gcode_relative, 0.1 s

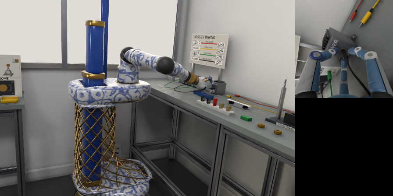R 628 -153 894, 94 1 -34, -34 1 -94, 29, tips 0 -23 147, 20 12 146, -20 11 146. Base. Camera -533 -1438 1190, 45 86 -23, 89 -44 7

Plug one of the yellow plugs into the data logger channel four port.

G91 G1 X-4.3 Y0.1 Z7.0
